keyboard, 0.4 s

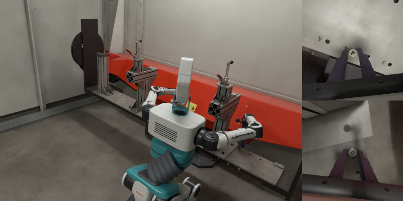R 779 999 1469, 0 100 0, 90 0 44, 30. L 306 998 1897, 0 100 0, -98 0 21, 30. Base. Camera 1043, 3 41 91, 100 -7 0

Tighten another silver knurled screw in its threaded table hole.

R> f4 q51 L> f3 q51
